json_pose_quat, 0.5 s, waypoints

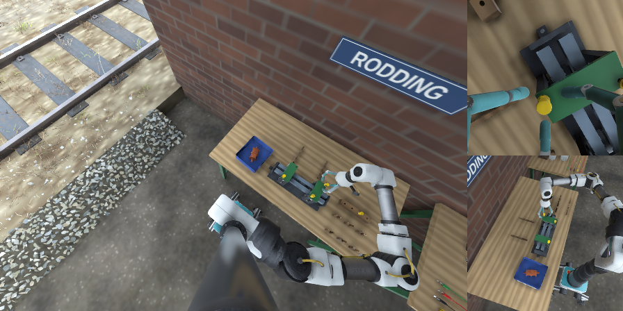R 508 -314 159, -3 5 -100, -50 86 5, 51, tips 0 -32 200, 27 16 199, -27 16 199. Base. Camera 22 23 1120, 29 23 -93, 61 -79 -1
{"arm": {"position": [0.508, -0.314, 0.159], "rotation": [0.007, 0.259, -0.965, -0.025], "gripper": 0.051, "thumb": [0.000, -0.032, 0.200], "index": [0.027, 0.016, 0.199], "middle": [-0.027, 0.016, 0.199]}, "base": [0.000, 0.000, 0.000]}

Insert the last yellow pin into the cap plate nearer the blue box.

{"arm": {"position": [0.509, -0.314, 0.207], "middle": [-0.028, 0.016, 0.199]}}
